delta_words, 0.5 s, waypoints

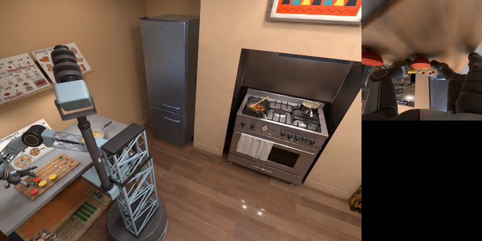R -1180 1245 947, 53 74 40, -57 -4 82, 44, tips 0 -36 176, 30 114 165, 0 31 178, -30 117 164. Base. Camera 1288, 0 57 82, 100 0 0

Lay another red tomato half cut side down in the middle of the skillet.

R left 1 up 18 away 21 tipnear 13 ccw 12 tipleft 16 close 15t500504499i500496503m500494498r500498501
